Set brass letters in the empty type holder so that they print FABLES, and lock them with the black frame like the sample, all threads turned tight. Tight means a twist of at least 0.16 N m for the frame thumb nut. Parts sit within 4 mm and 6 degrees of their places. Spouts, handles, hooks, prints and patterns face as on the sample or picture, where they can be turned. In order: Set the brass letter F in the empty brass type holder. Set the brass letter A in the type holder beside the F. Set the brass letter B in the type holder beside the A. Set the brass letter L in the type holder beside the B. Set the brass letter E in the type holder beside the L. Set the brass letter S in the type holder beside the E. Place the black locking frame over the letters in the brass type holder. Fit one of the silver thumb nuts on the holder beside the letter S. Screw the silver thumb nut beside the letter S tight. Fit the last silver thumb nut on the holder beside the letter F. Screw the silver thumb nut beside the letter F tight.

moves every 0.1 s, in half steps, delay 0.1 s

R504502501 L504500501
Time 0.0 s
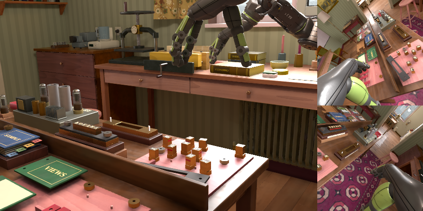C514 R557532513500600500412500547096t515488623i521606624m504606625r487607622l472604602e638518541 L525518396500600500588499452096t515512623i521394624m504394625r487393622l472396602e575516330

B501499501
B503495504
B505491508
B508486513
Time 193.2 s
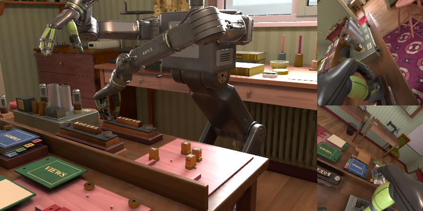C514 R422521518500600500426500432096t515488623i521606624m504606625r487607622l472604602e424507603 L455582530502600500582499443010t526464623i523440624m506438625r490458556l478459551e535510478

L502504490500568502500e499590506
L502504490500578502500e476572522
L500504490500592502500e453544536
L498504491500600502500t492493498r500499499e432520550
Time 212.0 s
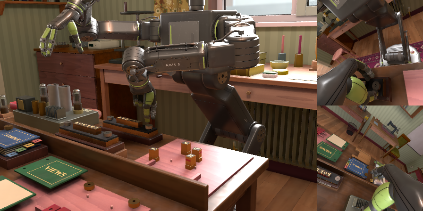C514 R422521517500600500426500432096t515488623i521606624m504606625r487607622l472604602e423507603 L490576500500600500484500401030t515476624i524431626m506431625r490460566l479461560e557522470

L498514502
L496528501498500500500e489500502
L498532502e491504502
L500524502
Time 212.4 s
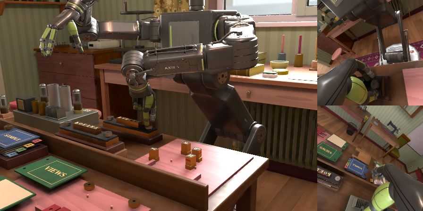C514 R422521517500600500426500432096t515488623i521606624m504606625r487607622l472604602e423507603 L490580500500600499484499401030t515476624i524431626m506431625r490460566l479461560e556523470

L502514502
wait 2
L502502502
Lt500495500i500506500m500505500
hold
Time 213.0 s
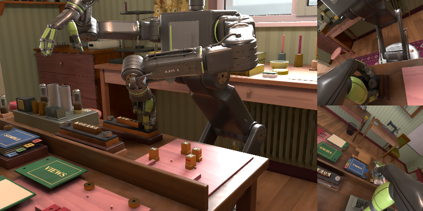C514 R422521518500600500426500432096t515488623i521606624m504606625r487607622l472604602e423507603 L490582500500600500484500401030t515476624i524431626m506431625r490460566l479461560e556524471

Li500507500m500505500
Lt500496500i500502499m500505500
Lt500501500m500505500
Lt500499500i499504500m500501500
Lt501486496i498510498m500505497r500500499l500500499
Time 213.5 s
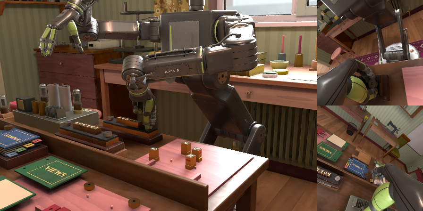C514 R422521518500600500426500432096t515488623i521606624m504606625r487607622l472604602e423507603 L490582501500600500484500401021t515472625i524436625m506437626r490460566l479461560e556524471

Lt503474491i497515495m500510494r500500497l501500497
Lt503474491i498515495m499511495
Lt503474490i498516494m499512495r500500497l501499497
L502500500500502500500r500500497l501499497
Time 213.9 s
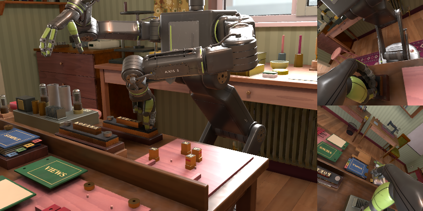C514 R422521518500600500426500432096t515488623i521606624m504606625r487607622l472604602e423507603 L490582501500600500484500401016t514469624i525438626m506439624r490460563l479461557e556524471

L502500502500506500500t504474490i496516494
L502500502500512500500t504473490i496517494m500512495r500500497l500500498
L502500502500518500500t504472489i496517494l500500498
L500500502500526500500r500499497l500500498
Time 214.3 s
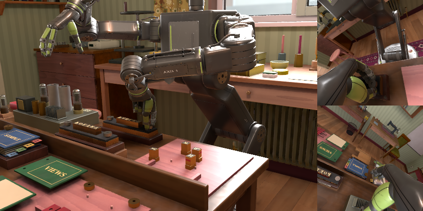C514 R422521517500600500426500432096t515488623i521606624m504606625r487607622l472604602e423507603 L490582501500600500478500402016t515469624i525438626m505439625r490460560l479460554e554524471

L502500502500532500500t504468486i496519493m500513494l500499498
L502500500498536500500t503466484i495521491m500514493
L502500500498538500500r499499499
L502500500500538500500r499499499l500499499e464488510
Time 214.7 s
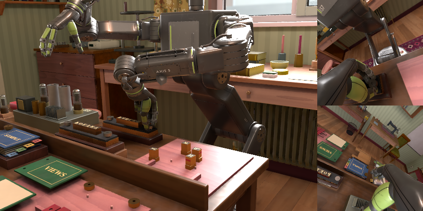C514 R422521518500600500426500432096t515488623i521606624m504606625r487607622l472604602e423507603 L490582501500600500456500410015t518469624i523437626m505440624r490459557l479459552e548524473

L502500502500538500500t499467485
L502500500500538500500
L502500500500536500500t496467485i499523491m500512494r500499499
L502500500498532500500
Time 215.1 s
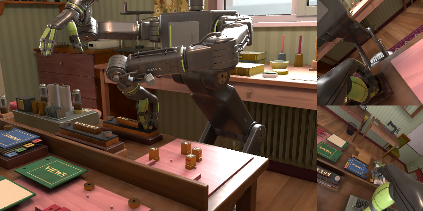C514 R422521518500600500426500432096t515488623i521606624m504606625r487607622l472604602e423507603 L489582501500600500433500426014t522468624i521436626m505442624r490458556l478458551e542523475

L502500498498528500500t492468485e476484508
L502500498500522500500
L502500500500512500500t490469485
hold
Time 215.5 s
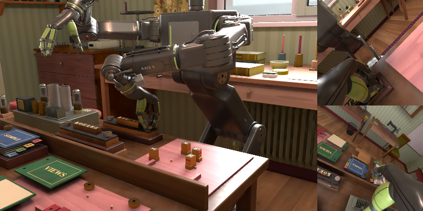C514 R422521518500600500426500432096t515488623i521606624m504606625r487607622l472604602e423507603 L489582501500600500421500438012t523467623i526437626m504442624r490457556l478458551e539522476

Lt488469485
hold
Lt495477490i495517494m501508496
Lt496492498i498506499m501503499
Lt500501500i500499500m500499500
Lt499503500i501497500m500497500
Lt499505500i501496499m500495500
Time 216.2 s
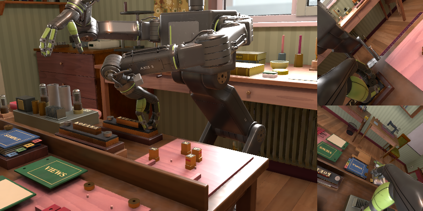C514 R422521518500600500426500432096t515488623i521606624m504606625r487607622l472604602e423507603 L489582501500600500420500440016t525469624i526434627m504441624r490457556l478458551e539522476

Lt494509501i499493499m501489501r500500503l500501504
Lt492507501i498495499m501489501r500501504l500501503
Li498498500m502492501r500502507l501502506
Lt496500500i499501500m501498500r500501504l500501503
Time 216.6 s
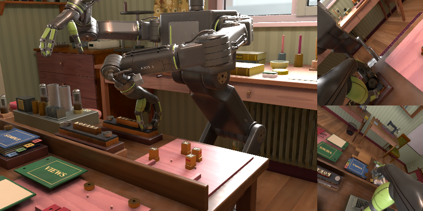C514 R422521518500600500426500432096t515488623i521606624m504606625r487607622l472604602e423507603 L489582501500600500420500440032t518476624i525429625m505430625r490458559l478459554e539521476

Lm501501500r500499503l500500503
Lr500500502l500500502
Lt499500500r500500502
hold
L502500500r500501501l501500501
L502488500r500501501
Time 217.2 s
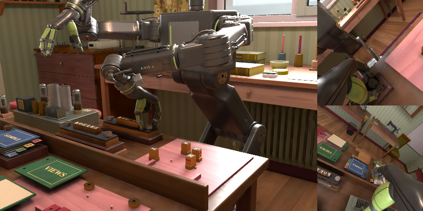C514 R422521518500600500426500432096t515488623i521606624m504606625r487607622l472604602e423507603 L489582501500600500420500440031t515476624i524430626m506430625r490459565l478461558e539521476

L502470502r500501501e498468498
L503450505r500500501e501448496
L507434507e503442494
L514426513e509438496
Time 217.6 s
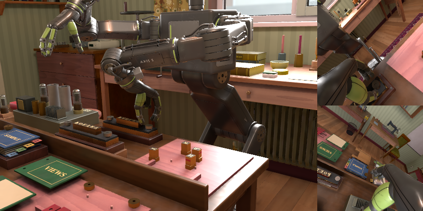C514 R422520517500600500426500432096t515488623i521606624m504606625r487607622l472604602e423506603 L490576501500600500420500440031t515476624i524430626m506430625r490460566l479460559e539516475

L519424518e513440496
L519432520e513450498
L519448518
L516464513
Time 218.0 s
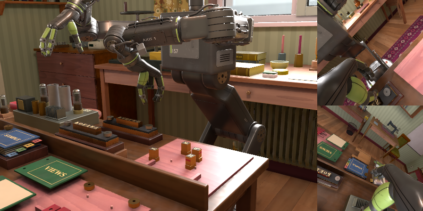C514 R422521518500600500426500432096t515488623i521606624m504606625r487607622l472604602e423507603 L493559504500600499420500440031t515476624i524430626m506430625r490460566l479460559e543503474

L512478510
L507490507
hold
hold
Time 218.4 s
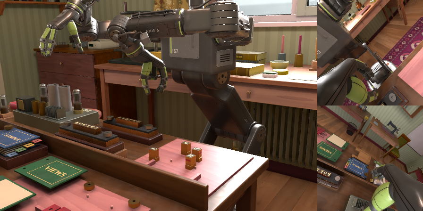C514 R422521518500600500426500432096t515488623i521606624m504606625r487607622l472604602e423507603 L495554506500600499420500440031t515476624i524430626m506430625r490460566l479460559e544501474

hold
hold
hold
hold
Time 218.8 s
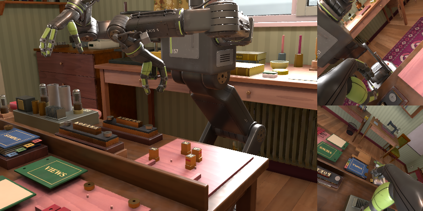C514 R422521518500600500426500432096t515488623i521606624m504606625r487607622l472604602e423507603 L495554506500600500420500440031t515476624i524430626m506430625r490460566l479460559e544501474

hold
hold
hold
hold
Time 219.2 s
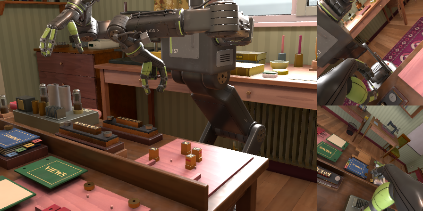C514 R422521518500600500426500432096t515488623i521606624m504606625r487607622l472604602e423507603 L495554506500600500420500440031t515476624i524430626m506430625r490460566l479460559e544501474

done
